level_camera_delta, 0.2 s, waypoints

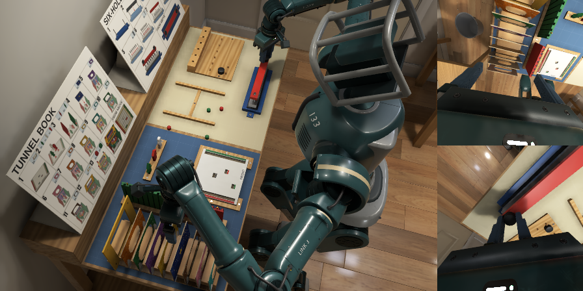R 217 1170 1136, -1 100 -1, -72 -1 -70, 25. L -54 984 426, 1 100 0, 26 0 97, 110. Base. Camera 2067, 3 84 54, 100 -4 0

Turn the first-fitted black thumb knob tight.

R500500500500442501475 L500500500 B500500500
